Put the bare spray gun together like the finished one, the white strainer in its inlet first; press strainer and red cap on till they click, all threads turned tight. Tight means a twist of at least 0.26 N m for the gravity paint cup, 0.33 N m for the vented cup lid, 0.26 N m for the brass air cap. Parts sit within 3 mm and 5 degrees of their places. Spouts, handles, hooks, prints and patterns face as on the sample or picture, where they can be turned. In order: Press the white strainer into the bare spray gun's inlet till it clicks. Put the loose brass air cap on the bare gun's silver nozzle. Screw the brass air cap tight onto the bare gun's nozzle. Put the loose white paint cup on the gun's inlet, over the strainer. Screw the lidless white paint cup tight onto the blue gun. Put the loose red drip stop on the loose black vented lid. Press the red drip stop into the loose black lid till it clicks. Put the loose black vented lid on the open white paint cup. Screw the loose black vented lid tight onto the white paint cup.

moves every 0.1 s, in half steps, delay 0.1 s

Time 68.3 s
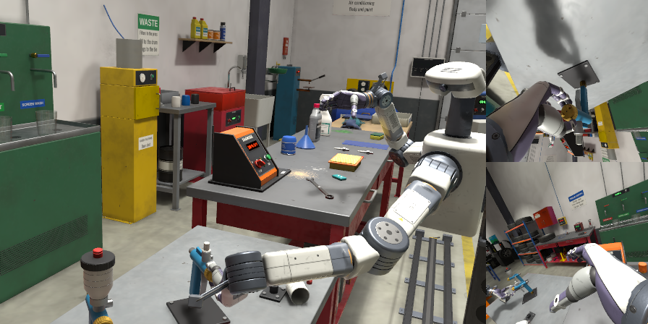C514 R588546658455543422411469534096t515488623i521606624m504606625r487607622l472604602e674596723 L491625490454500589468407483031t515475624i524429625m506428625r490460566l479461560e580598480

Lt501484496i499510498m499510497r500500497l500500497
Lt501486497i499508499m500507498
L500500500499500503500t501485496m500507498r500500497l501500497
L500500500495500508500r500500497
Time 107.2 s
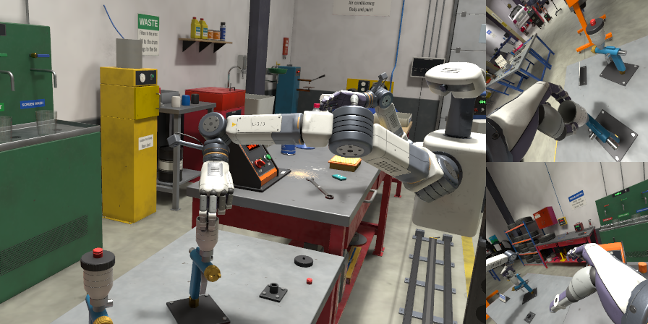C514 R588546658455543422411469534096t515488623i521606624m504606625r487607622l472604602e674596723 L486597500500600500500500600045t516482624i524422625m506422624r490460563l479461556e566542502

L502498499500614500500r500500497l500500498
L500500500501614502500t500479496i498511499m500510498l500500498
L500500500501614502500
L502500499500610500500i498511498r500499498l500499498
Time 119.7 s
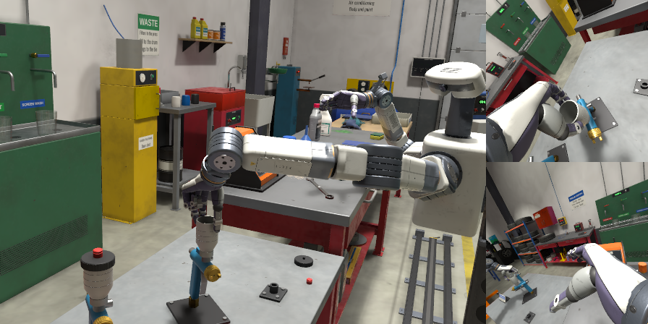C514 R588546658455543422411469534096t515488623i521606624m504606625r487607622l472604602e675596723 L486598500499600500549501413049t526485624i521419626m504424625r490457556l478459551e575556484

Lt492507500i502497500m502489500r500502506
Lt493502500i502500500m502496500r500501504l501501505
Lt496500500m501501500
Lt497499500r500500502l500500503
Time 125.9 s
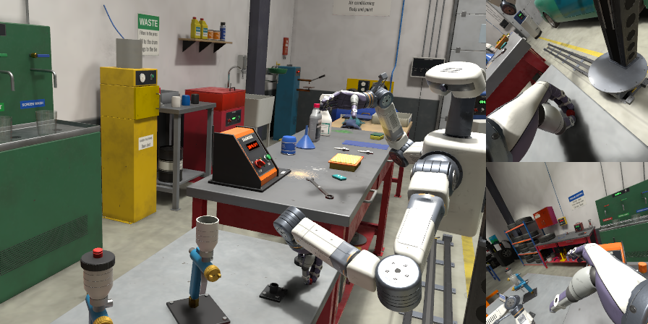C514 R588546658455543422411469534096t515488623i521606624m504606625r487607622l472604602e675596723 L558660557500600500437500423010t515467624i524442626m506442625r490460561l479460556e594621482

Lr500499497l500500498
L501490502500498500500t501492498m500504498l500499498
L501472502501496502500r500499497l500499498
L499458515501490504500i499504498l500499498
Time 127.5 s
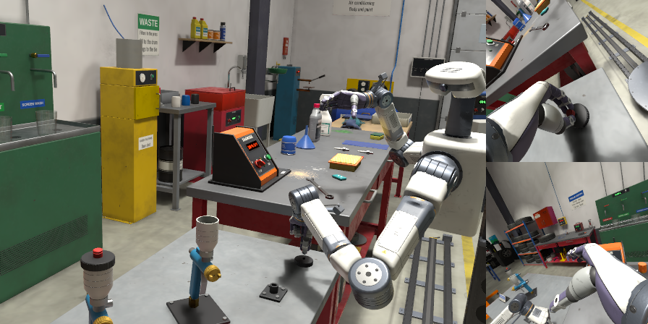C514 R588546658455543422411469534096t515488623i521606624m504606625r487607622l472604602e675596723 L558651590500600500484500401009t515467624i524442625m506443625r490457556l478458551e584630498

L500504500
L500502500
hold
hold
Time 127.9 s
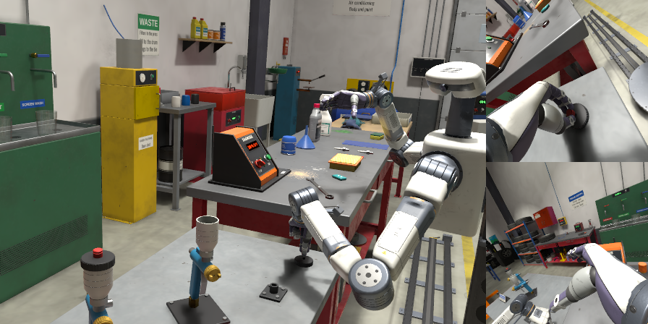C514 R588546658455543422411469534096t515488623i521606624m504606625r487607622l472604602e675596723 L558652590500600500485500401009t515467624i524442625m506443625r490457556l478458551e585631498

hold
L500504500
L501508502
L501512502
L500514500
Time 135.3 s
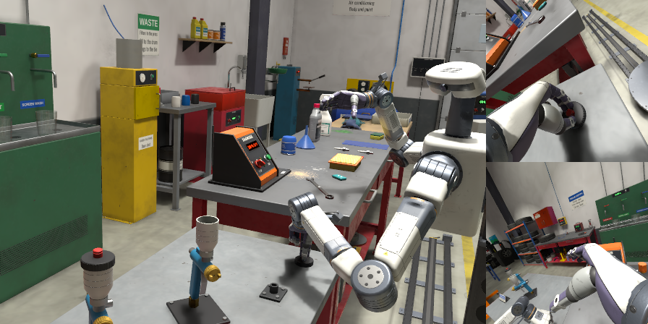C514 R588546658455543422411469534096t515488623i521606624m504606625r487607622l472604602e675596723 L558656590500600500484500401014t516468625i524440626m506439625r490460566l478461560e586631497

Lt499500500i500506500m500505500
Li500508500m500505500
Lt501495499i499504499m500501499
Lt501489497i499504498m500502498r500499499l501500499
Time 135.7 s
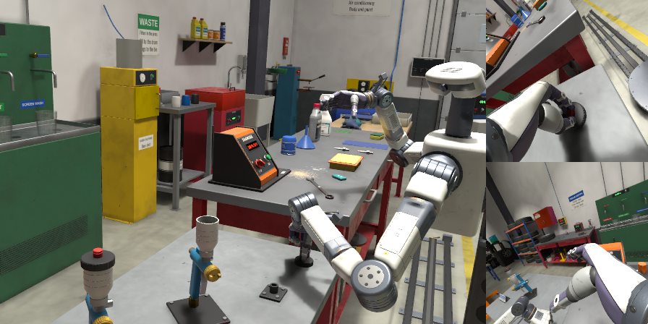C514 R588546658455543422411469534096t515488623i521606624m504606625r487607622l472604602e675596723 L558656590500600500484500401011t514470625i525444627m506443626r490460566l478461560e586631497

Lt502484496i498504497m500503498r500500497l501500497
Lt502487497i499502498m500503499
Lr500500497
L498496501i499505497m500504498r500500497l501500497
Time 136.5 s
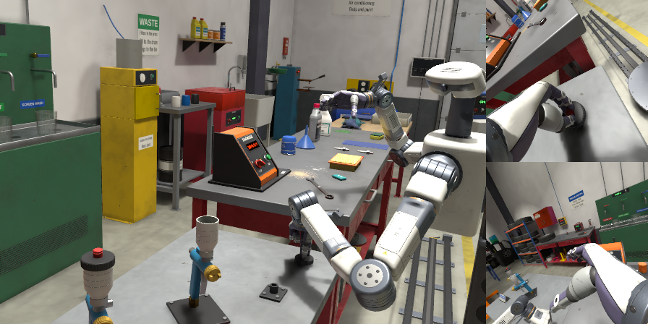C514 R588546658455543422411469534096t515488623i521606624m504606625r487607622l472604602e675596723 L558654590500600500484500401009t515466625i524443626m506442625r490460559l479461554e585631497

Lt501488496r500499498l500499498
Lr500499498
Ll500499499
Lr499499499l500499499
L500504500t501494498i499504499m500503499
L500512500500498500500t500501500i500501500m500501500r500500501l500501501
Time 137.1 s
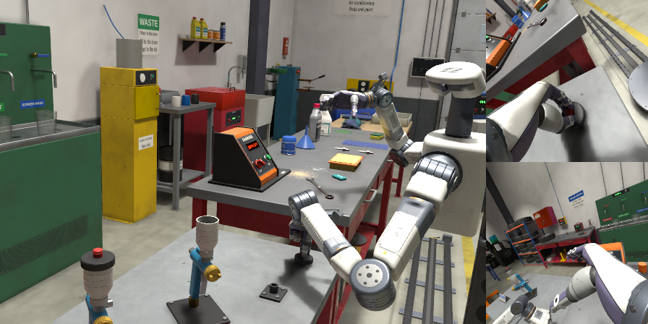C514 R588546658455543422411469534096t515488623i521606624m504606625r487607622l472604602e675596723 L558654590500600500484500401009t515466624i524443626m506442625r490459557l478459552e585631497

L500514500t500502500i500498500m500498500l500501501
L500510500t500504500i500496500m500496500
Lt500509500i500486500m500489500r500500502l501500502
Lt500521499i501476498m500475499r500501504
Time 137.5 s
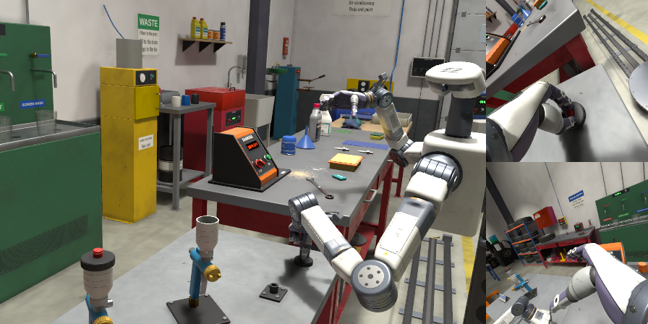C514 R588546658455543422411469534096t515488623i521606624m504606625r487607622l472604602e675596723 L558656590500600500485500401015t515470624i524441626m506439625r490459558l478460553e586631497

L500498500t500527500i501463497m500471500l501501505
L500492500t500520500i498469496m500479500l500501504
L500486500i498488500r500500502l500501504
L500484500i499502502m500498500r500500502l500500502
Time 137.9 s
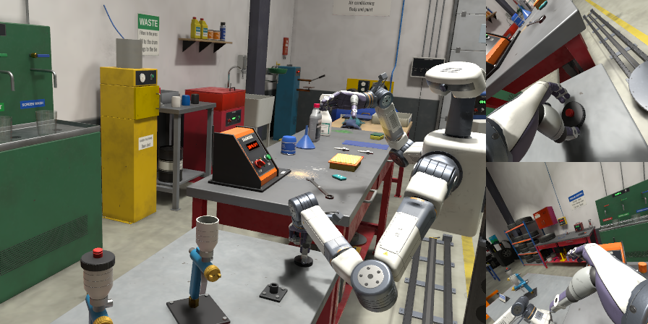C514 R588546658455543422411469534096t515488623i521606624m504606625r487607622l472604602e675596723 L558656590500600500485500401071t515494625i525406624m506411625r490460562l479461557e586631497

L500486500r500500502l500500502
L498490501i501504501r500500502
L498494501r500500502
L498496501i500501500
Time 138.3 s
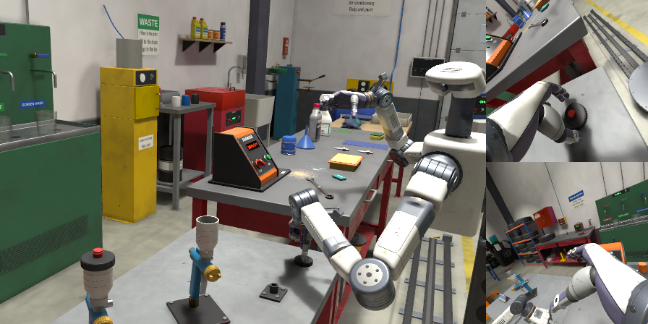C514 R588546658455543422411469534096t515488623i521606624m504606625r487607622l472604602e675596723 L558653590500600500485500401074t515497625i524408626m506409625r490460564l478461559e585630497

hold
hold
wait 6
L501514502
L501526502
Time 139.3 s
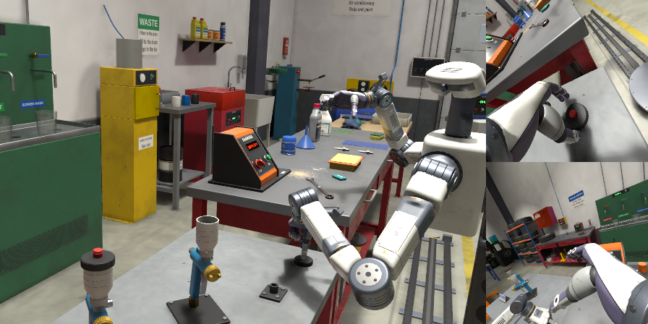C514 R588546658455543422411469534096t515488623i521606624m504606625r487607622l472604602e675596723 L558652590500600500485500401074t515497625i524409626m506409625r490460565l478461560e584630498

L501534502
L500530500
L500524500
L500514500
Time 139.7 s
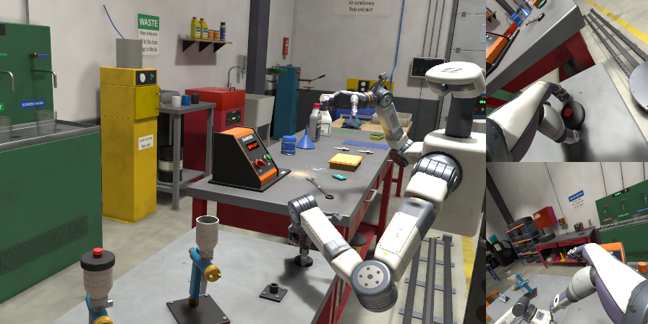C514 R588546658455543422411469534096t515488623i521606624m504606625r487607622l472604602e675596723 L558658590500600499485500401074t515497625i524409626m506409625r490460565l478461560e586632497

L500508500
hold
hold
Lt500495500i500505500m500506500
Lt500489500i500511500m500512500
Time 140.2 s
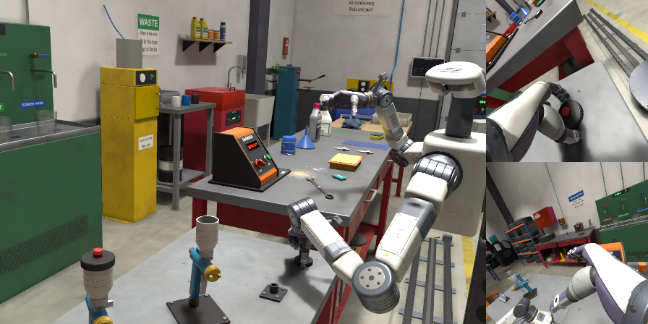C514 R588546658455543422411469534096t515488623i521606624m504606625r487607622l472604602e675596723 L558660590500600500485500401073t515497625i524409626m507409625r490460565l478461560e587632497

Lt500489500i500511500m500512500
Lt500490500i500510500m500506500
Lt500502500i500505500m499500500
Lt500494500i500503500m500503500l501500499
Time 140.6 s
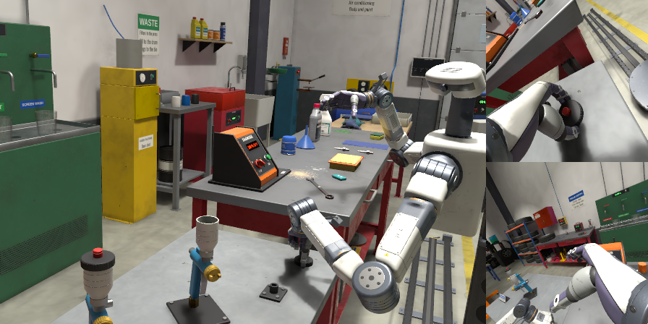C514 R588546658455543422411469534096t515488623i521606624m504606625r487607622l472604602e675596723 L558660590500600500485500401055t515489625i524419626m506419625r490460565l478461560e587632497

Lt501485498i499506499m500507498r500500497l501500497
Lt502477497i499509499m500510498
Li499510499r500500497l501500497
Lt501478496i499513498m500512497r500500497l501500497
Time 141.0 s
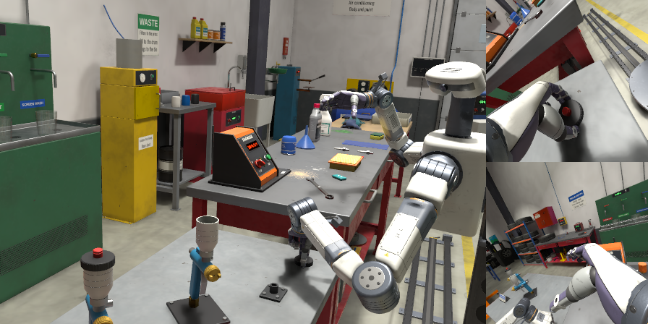C514 R588546658455543422411469534096t515488623i521606624m504606625r487607622l472604602e675596723 L558660590500600500485500401053t515487625i524420625m506420625r490460563l479461557e587632497

hold
Lr500500497l500500498
Lm500512498r499500497l500500498
hold
L500488500501500502500t502477496r500499498l500499498
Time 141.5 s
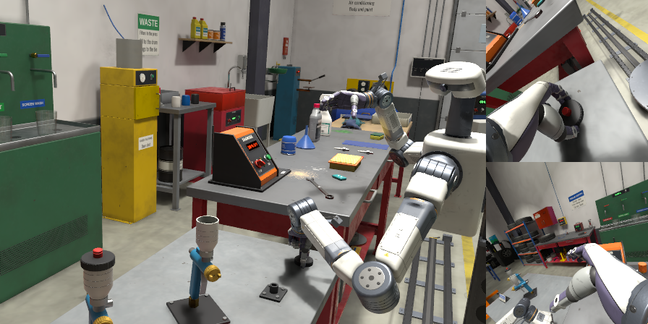C514 R588546658455543422411469534096t515488623i521606624m504606625r487607622l472604602e675596723 L558660590500600500485500401052t515488624i524421625m506421625r490460559l479461553e587632497

L499468498501496502500
L491444487501488504500e494484490
L475428469503478507500r499499499l500499499e498474473
L462424452504470509500e504464460
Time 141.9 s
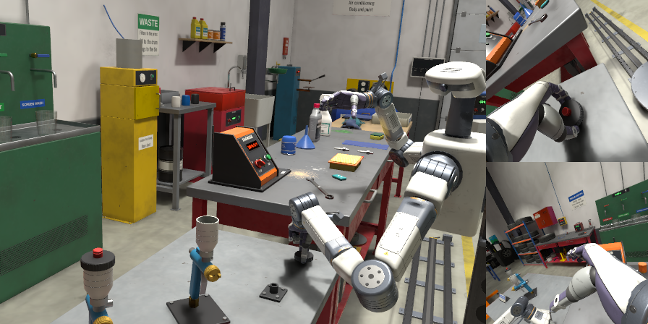C514 R588546658455543422411469534096t515488623i521606624m504606625r487607622l472604602e675596723 L557654589499600500488500401052t515487624i524421625m506421625r491459557l479460552e586631496

L457426444504466509500e509460456
L454430443504464509500r500498499l500499499e512464459
L452434443504462509500
L452438443505462509500
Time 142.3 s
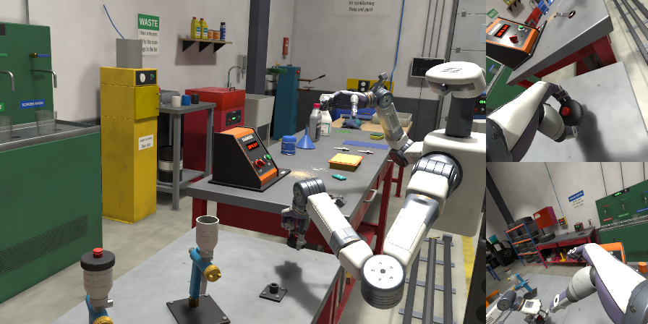C514 R588546658455543422411469534096t515488623i521606624m504606625r487607622l472604602e675596723 L548639579492600502511503401052t515488624i524421625m506421625r490458556l478459551e588623488

L452440441505462507500
L454444443504462505500
L454446443506462504500
L454448443506464504500
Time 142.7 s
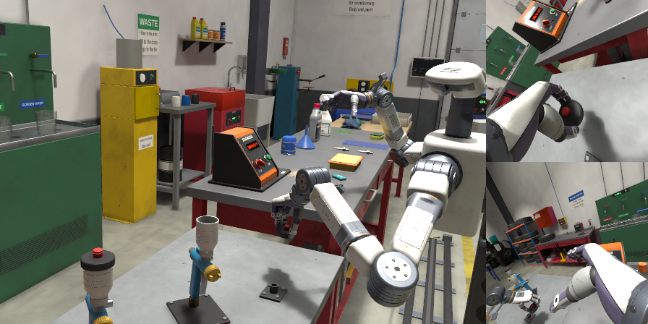C514 R588546658455543422411469534096t515488623i521606624m504606625r487607622l472604602e675596723 L538626567486599503538508408052t515488624i524421625m506421625r490457556l478458551e591619483

L454450443506462504500
L455452444505462502500
L454452443506462500500
L454452443506464500500
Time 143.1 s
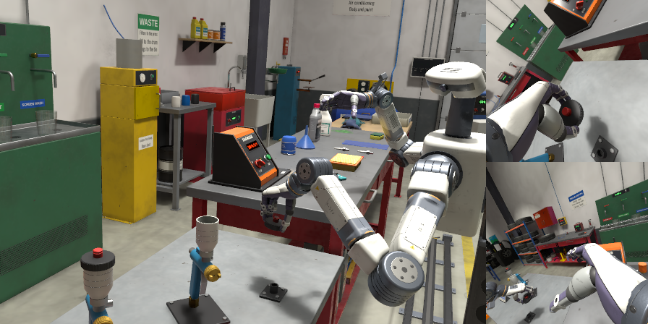C514 R588546658455543422411469534096t515488623i521606624m504606625r487607622l472604602e675596723 L529616556483599503561513421052t515488624i524421625m506421625r490457556l478458551e592618481

L454454443506462500500
L454456441504462499500t503476496
L452456441505462496500
L454458441505464496500
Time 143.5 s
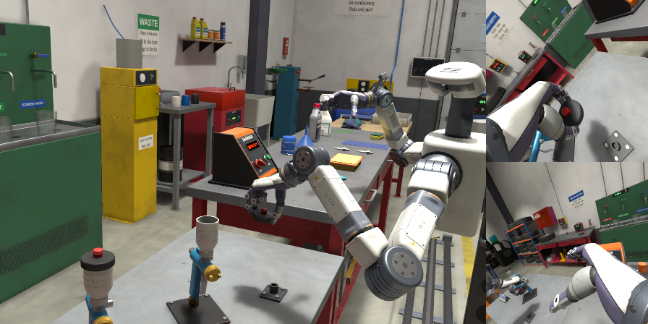C514 R588546658455543422411469534096t515488623i521606624m504606625r487607622l472604602e675596723 L519606544483599503579515441052t515488624i524421625m506421625r490457556l478458551e589613480

L454458441505462496500
L453460439502462495500
L450460438502462495500
L449462434502462495500
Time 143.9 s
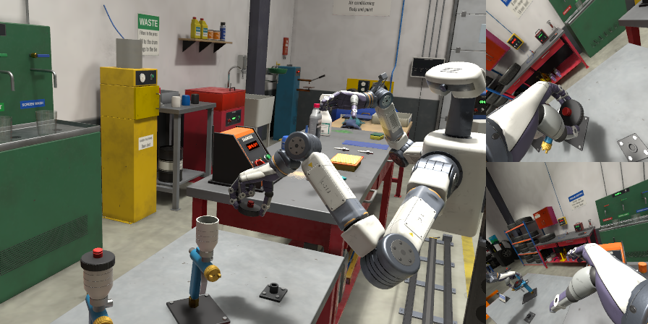C514 R588546658455543422411469534096t515488623i521606624m504606625r487607622l472604602e675596723 L508597530487599502594513468052t516488624i524421625m506422625r490457556l478458551e585602478

L449464434503462492500
L448466432503464490500
L445470429501464491500
L444478427501464491500
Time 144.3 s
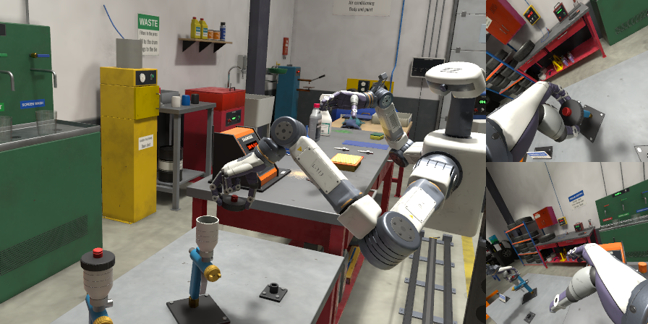C514 R588546658455543422411469534096t515488623i521606624m504606625r487607622l472604602e675596723 L498590516493600502600507494052t516488624i524421625m506422625r490457556l478458551e583586475

L446488427499464492500
L454500436499470492500
L468518457498476494500
L481524479499486496500t500476496
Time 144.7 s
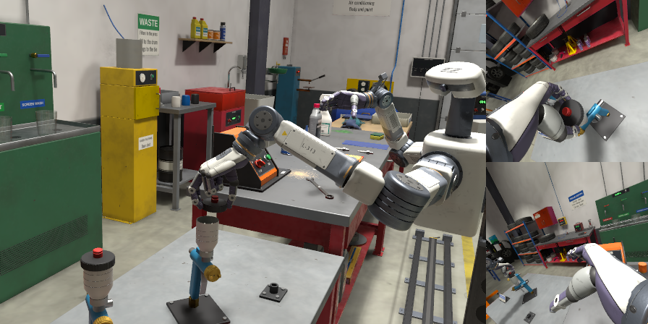C514 R588546658455543422411469534096t515488623i521606624m504606625r487607622l472604602e675596723 L488587503498600501599502515052t516488624i524421625m506422625r490457556l478458551e585568474

L491518493499494498500
hold
hold
hold
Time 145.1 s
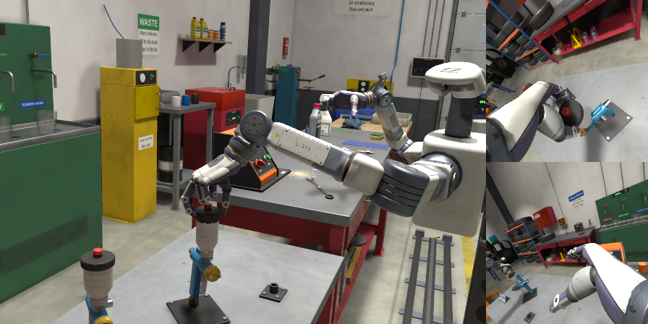C514 R587546658455543422411469534096t515488623i521606624m504606625r487607622l472604602e675596723 L486591500500600500598500522052t515488624i524421625m506421625r490457556l478458551e584564474

hold
hold
L499506498
L501512497
L502516499
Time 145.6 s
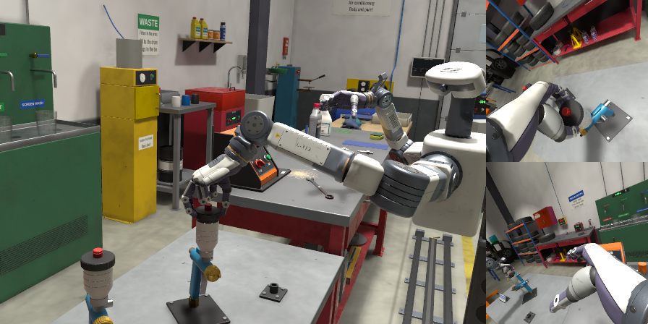C514 R588546658455543422411469534096t515488623i521606624m504606625r487607622l472604602e675596723 L486592500500600500598500521052t515488624i524421625m506421625r490457556l478458551e584565474

L500516500
L500512500
L500510500500502500500
L501504502500508500500t503476496
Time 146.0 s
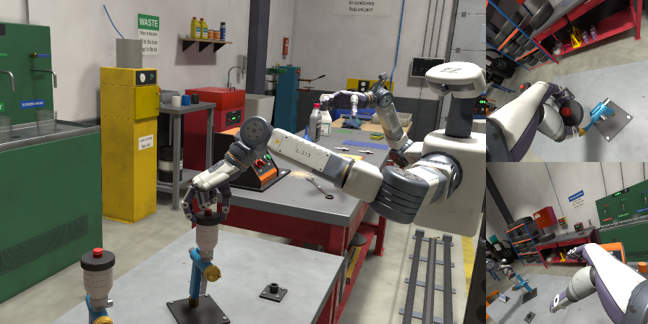C514 R588546658455543422411469534096t515488623i521606624m504606625r487607622l472604602e675596723 L486594500500600500598500521052t515487624i524421625m506421625r490457556l478458551e584568474

L501504502500518500500
L500504500500536500500
L500504500499556498500
L501504502499576498500
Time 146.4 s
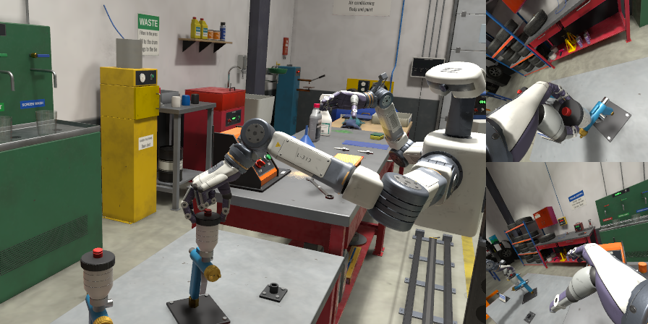C514 R588546658455543422411469534096t515488623i521606624m504606625r487607622l472604602e675596723 L486594500499600500600501509052t516487624i524420625m506421625r490457556l478458551e584572474

L501506502499590498500
L501506502502592499500
L502504499502590499500
L500502500500582500500
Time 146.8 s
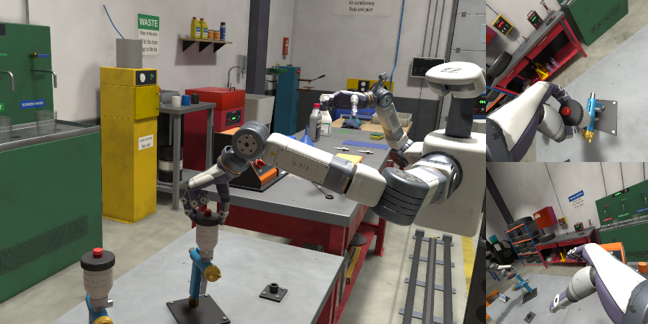C514 R588546658455543422411469534096t515488623i521606624m504606625r487607622l472604602e675596723 L486594500500600500584500446052t515487624i524420625m506421625r490457556l478458551e583562476

L501502502500574500500
L501502502500556500500
L499500503502538499500
L501500502500522500500
